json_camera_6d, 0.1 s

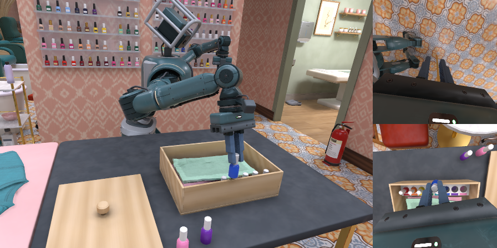R 128 87 635, 10 99 9, -86 13 -49, 15. L 209 -290 1510, -5 93 36, 100 6 1, 23. Base. Camera 457, 6 -93 -36
{"right": {"position": [0.128, 0.087, 0.635], "rotation": [0.494, 0.026, -0.869, -0.864, 0.129, -0.487], "gripper": 0.015}, "left": {"position": [0.209, -0.290, 1.510], "rotation": [0.014, -0.360, 0.933, 0.998, 0.056, 0.006], "gripper": 0.023}, "base": [0.000, 0.000, 0.000]}

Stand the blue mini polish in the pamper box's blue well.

{"right": {"position": [0.093, 0.085, 0.652], "rotation": [0.430, 0.041, -0.902, -0.899, 0.109, -0.424], "gripper": 0.010}, "left": {"position": [0.209, -0.290, 1.510], "rotation": [0.014, -0.360, 0.933, 0.998, 0.056, 0.007], "gripper": 0.023}, "base": [0.000, 0.000, 0.000]}
